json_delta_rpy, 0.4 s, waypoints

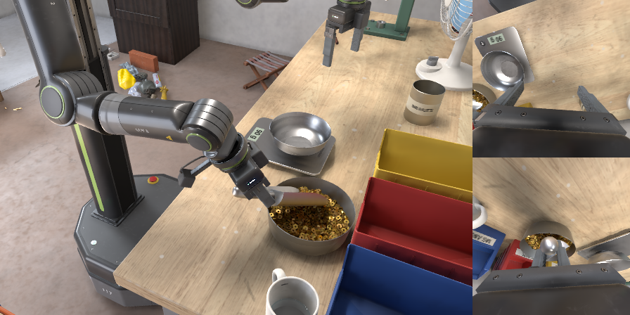R 611 -282 100, 38 31 -87, -74 67 -9, 18. L 626 161 207, 0 0 -100, 34 94 0, 110. Camera 795 -787 644, -33 69 -64, 90 44 0

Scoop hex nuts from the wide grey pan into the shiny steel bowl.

{"right": {"position": {"x": -4.0, "y": -15.9, "z": 13.1}, "rotation": {"roll": 20.0, "pitch": 5.1, "yaw": -2.8}, "grip": 0.00}, "left": {"position": {"x": 0.0, "y": -0.5, "z": -0.1}}}
